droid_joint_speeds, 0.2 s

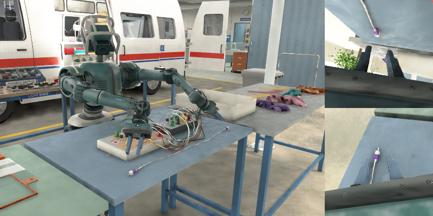R joints 90 22 -103 51 48 -81 -82, 697 -343 72, 39 -65 -65, -87 -48 -4, 33. L joints 96 16 -119 47 61 -81 -73, 690 330 73, 33 71 -62, -92 39 -5, 33. Torso joints 343. Base. Camera 1469 -1053 523, -64 73 -25, 75 66 2

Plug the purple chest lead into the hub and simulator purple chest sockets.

[-0.16, -0.14, -0.13, -0.21, -0.21, 0.21, -0.06, 0.70, -0.20, -0.13, -0.09, -0.31, -0.13, 0.22, -0.32, 0.70, 0.000, 0.000, 0.000, 0.00]
